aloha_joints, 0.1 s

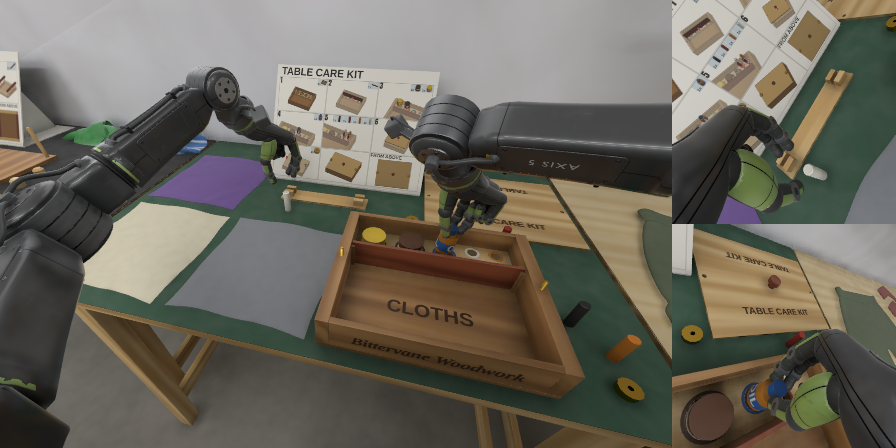R joints 116 17 -106 91 -99 98 -66, 531 -93 95, 0 0 -100, 70 -71 0, 12, tips 15 31 124, 25 59 126, 6 58 124, -10 43 56, -22 42 51. L joints 88 41 -66 65 84 -74 -9, 640 267 96, 0 1 -100, -86 51 0, 34, tips 15 -22 125, 24 -71 126, 6 -71 125, -10 -40 66, -21 -39 59. Torso joints 235. Base. Camera 107 20 415, 76 17 -63, 22 -97 0
[1.544, 0.717, -1.144, 1.133, 1.462, -1.291, -0.158, 0.35, 0.015, -0.022, 0.125, 0.024, -0.071, 0.126, 0.006, -0.071, 0.125, -0.010, -0.040, 0.066, -0.021, -0.039, 0.059, 2.023, 0.296, -1.856, 1.583, -1.728, 1.707, -1.155, 0.12, 0.015, 0.031, 0.124, 0.025, 0.059, 0.126, 0.006, 0.058, 0.124, -0.010, 0.043, 0.056, -0.022, 0.042, 0.051, 0.235, 0.000, 0.000, 0.000]

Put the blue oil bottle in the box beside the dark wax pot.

[1.531, 0.720, -1.144, 1.140, 1.457, -1.279, -0.156, 0.35, 0.015, -0.023, 0.125, 0.024, -0.072, 0.126, 0.006, -0.071, 0.125, -0.010, -0.040, 0.066, -0.021, -0.039, 0.060, 2.015, 0.299, -1.861, 1.592, -1.735, 1.700, -1.145, 0.00, 0.019, 0.043, 0.121, 0.022, 0.049, 0.123, 0.006, 0.056, 0.124, -0.010, 0.042, 0.056, -0.021, 0.042, 0.051, 0.235, 0.000, 0.000, 0.000]
